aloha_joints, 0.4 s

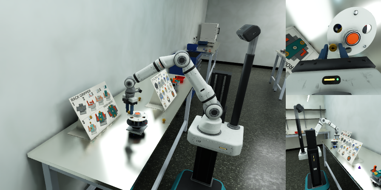R joints 71 32 94 0 55 -51, 239 -538 119, 0 -1 -100, 34 94 -1, 35. Torso joints 484. Base. Camera 1376 111 763, -84 -40 -36, -45 89 4
[1.247, 0.551, 1.634, -0.008, 0.953, -0.896, 0.32, 0.484, 0.000, 0.000, 0.000]

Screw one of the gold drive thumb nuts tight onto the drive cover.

[1.246, 0.548, 1.639, -0.010, 0.944, -1.795, 0.32, 0.484, 0.000, 0.000, 0.000]
